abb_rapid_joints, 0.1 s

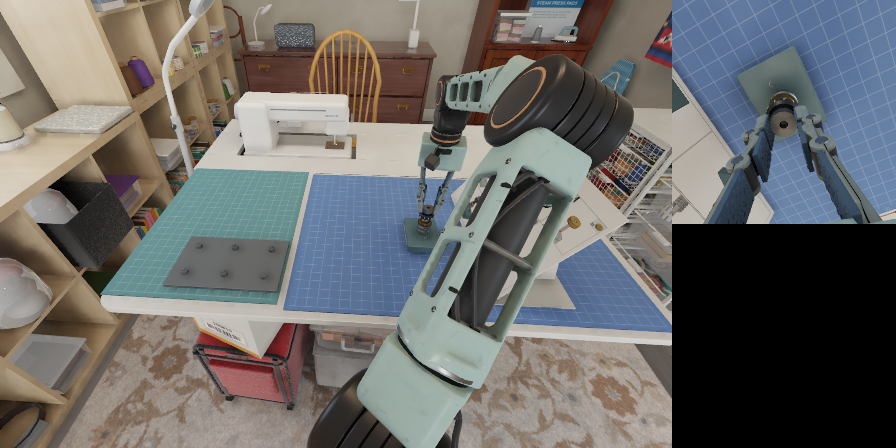R joints 81 43 40 76 -29 70 13, 349 -489 123, 0 -1 -100, 79 61 -1, 25. Torso joints 231. Base. Camera -13 84 616, 60 -45 -66, -60 -80 0
MoveAbsJ [80.7,43.2,40.3,76.0,-28.6,70.3,13.4], vmax, fine, tool0;
g_MoveTo 24.9;
Set_torso [231.5];
Set_base [0.0,0.0,0.0];

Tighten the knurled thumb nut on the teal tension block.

MoveAbsJ [77.8,41.1,34.6,76.5,-24.3,68.8,33.8], vmax, fine, tool0;
g_MoveTo 0.0;
Set_base [-0.1,-0.2,0.0];
